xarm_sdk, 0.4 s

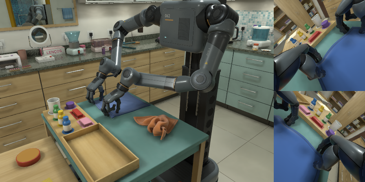R 486 -277 18, 1 0 -100, 100 10 1, 36, tips 16 18 123, 26 70 125, 6 70 125, -13 41 67. L 489 -98 17, -1 -2 -100, -97 26 0, 36, tips 17 -19 123, 26 -71 125, 6 -71 124, -13 -40 67. Base. Camera 969 755 544, -56 -73 -39, -79 61 -2
right.set_servo_cartesian([485.8, -277.0, 17.7, 179.7, 0.3, 95.6])
right.set_gripper_position(316)
right.move_thumb(16.1, 17.8, 123.3)
right.move_index(25.7, 70.5, 124.6)
right.move_middle(5.6, 69.5, 124.6)
right.move_ring(-13.1, 40.6, 66.5)
left.set_servo_cartesian([489.1, -97.7, 17.1, 179.7, -1.1, -104.9])
left.set_gripper_position(317)
left.move_thumb(16.5, -18.8, 123.2)
left.move_index(25.7, -71.2, 124.7)
left.move_middle(5.6, -71.0, 124.4)
left.move_ring(-13.1, -40.4, 67.0)
base.move(0.0, 0.0, 0.0)

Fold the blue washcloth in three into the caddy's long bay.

right.set_servo_cartesian([482.4, -278.7, 13.5, 179.6, 0.2, 95.6])
right.set_gripper_position(204)
right.move_thumb(17.1, 23.1, 123.3)
right.move_index(25.0, 63.4, 124.7)
right.move_middle(5.6, 62.0, 124.5)
right.move_ring(-13.2, 40.6, 66.6)
left.set_servo_cartesian([486.1, -95.8, 12.1, 179.9, -0.9, -104.8])
left.set_gripper_position(207)
left.move_thumb(16.8, -23.6, 123.2)
left.move_index(24.9, -63.3, 124.8)
left.move_middle(5.6, -63.0, 124.4)
left.move_ring(-13.2, -39.7, 66.6)
